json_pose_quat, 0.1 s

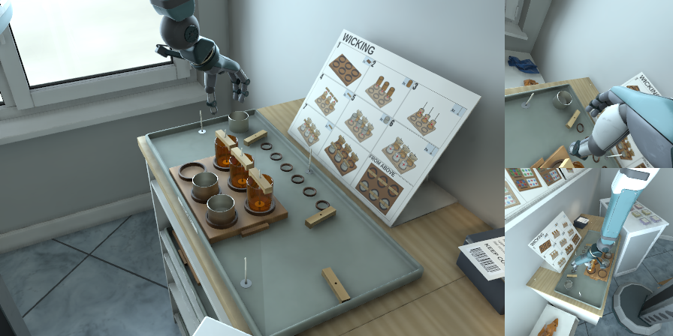R 488 337 147, 6 -1 -100, 77 64 4, 64, tips 15 7 125, 21 86 125, 4 86 125. Camera 426 -598 627, 11 81 -58, 99 -13 0
{"arm": {"position": [0.488, 0.337, 0.147], "rotation": [0.028, 0.423, 0.906, 0.008], "gripper": 0.064, "thumb": [0.015, 0.007, 0.125], "index": [0.021, 0.086, 0.125], "middle": [0.004, 0.086, 0.125]}}

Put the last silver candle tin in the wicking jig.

{"arm": {"position": [0.504, 0.390, 0.140], "rotation": [0.057, 0.358, 0.932, 0.001], "middle": [0.004, 0.087, 0.125]}}
